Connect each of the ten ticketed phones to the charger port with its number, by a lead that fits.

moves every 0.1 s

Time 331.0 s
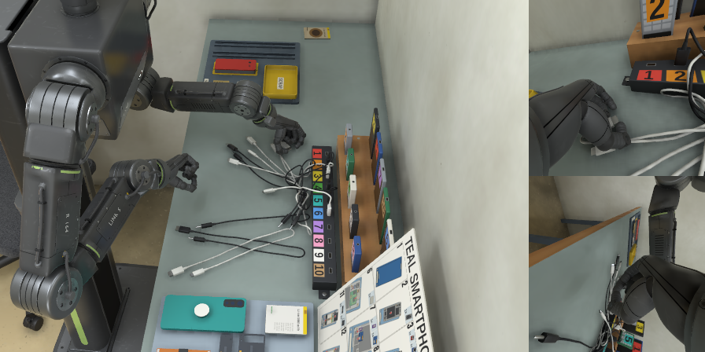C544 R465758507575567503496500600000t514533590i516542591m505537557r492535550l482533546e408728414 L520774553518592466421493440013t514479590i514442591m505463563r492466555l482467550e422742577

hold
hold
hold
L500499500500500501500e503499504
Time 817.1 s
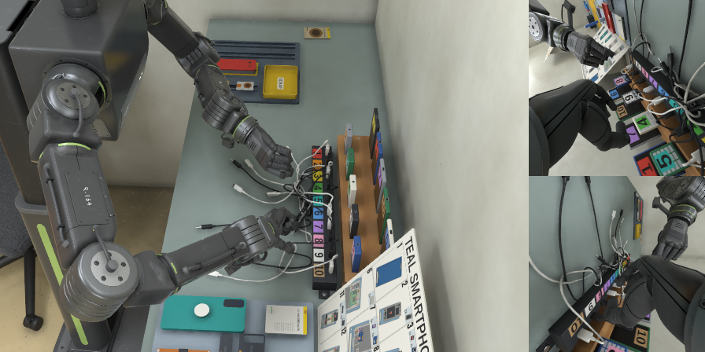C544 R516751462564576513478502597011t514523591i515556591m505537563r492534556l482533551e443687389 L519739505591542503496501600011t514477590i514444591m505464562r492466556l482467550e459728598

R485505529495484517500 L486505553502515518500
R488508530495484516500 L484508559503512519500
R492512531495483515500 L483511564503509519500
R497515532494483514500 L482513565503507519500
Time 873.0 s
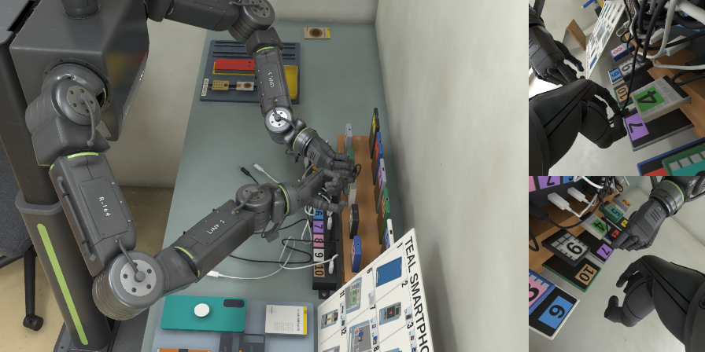C544 R545726467597514479522500598009t514525590i514555592m506537562r492533555l482533550e449704399 L553738497598520493505511599000t514469590i517452592m506462553r491464547l482465542e493699590

hold
hold
Lt502490495i501511493l500500501
L500500501t503482488i503519486m500501501r500500501
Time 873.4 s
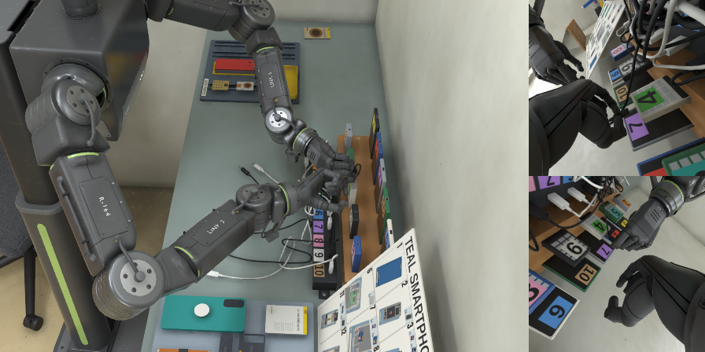C544 R545726467597514479522500598009t514525590i514555592m506537562r492533555l482533550e449704399 L553738497598520493505511599000t514469590i515452592m506462553r491464547l482465543e493699590

L500501501t505474479i505525476
L500502501i507525477
L499502501t506474479m500499500r500500499
L499503501m500499499
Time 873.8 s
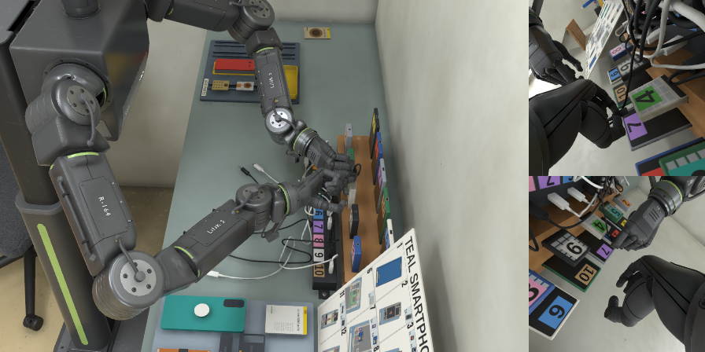C544 R545726467597514479522500598009t514525590i514555592m506537562r492533555l482533550e449704399 L554738497598520493505511599000t513467590i515453592m506463554r491464548l482465543e493700589

L499504501i507525477
L499505501
L499505502
L499505502
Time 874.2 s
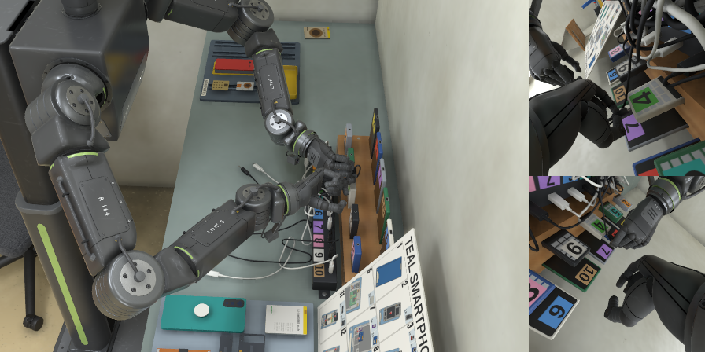C544 R545726467597514479522500598009t514525590i514555592m506537562r492533555l482533550e449704399 L554739498598520493505511599000t513467590i515452592m506462553r491464547l482465543e493700589

L499504502
L499505502
L499506502
L499507503
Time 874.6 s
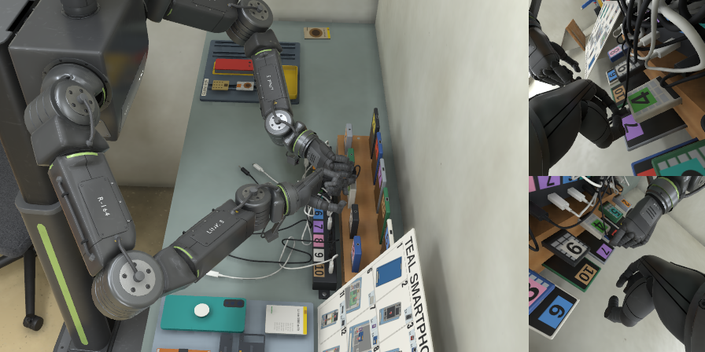C544 R545726467597513479522500598009t514525590i514555592m506537562r492533555l482533550e449704399 L554740498598520493505511599000t513467590i515452592m506462553r491464547l482465543e492701589

L499507503
L499508503
L500508503
L500509503e500501498
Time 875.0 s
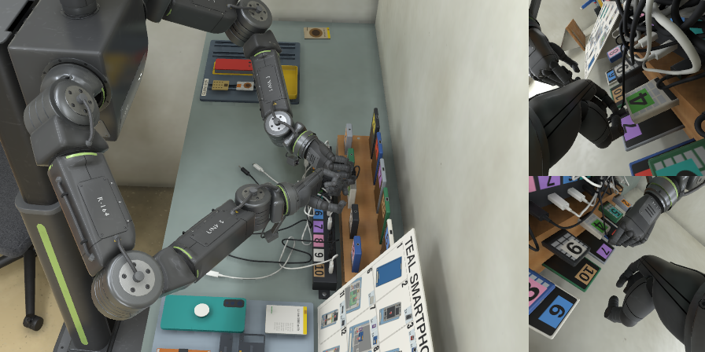C544 R544726467597513479522500598009t514525590i514555592m506537562r492533555l482533550e449704399 L553741498598520493505511599000t512466589i515451592m506462553r491464547l482465543e492702589

hold
hold
hold
hold
L499502502
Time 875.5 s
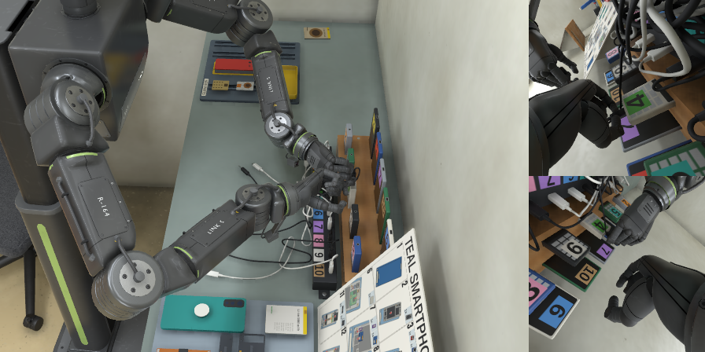C544 R545726467597513479522500598009t514525590i514555592m506537562r492533555l482533550e449704399 L553742498598520493505511599000t512466589i515451592m506462553r491464547l482465543e492701589

L499500501
L499498501
L499497500
L499497501
